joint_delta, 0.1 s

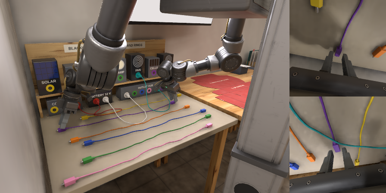R joints 2 23 -38 92 28 -99 112, 349 -341 29, -10 -40 -91, 97 -25 0, 25. L joints 29 0 -38 49 28 -78 76, 574 223 33, 13 38 -91, -94 34 0, 25. Torso joints 918. Base. Camera -107 530 437, 57 -73 -38, -79 -62 2

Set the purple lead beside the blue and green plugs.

R502487501473500522499500 L504488512460487534508500
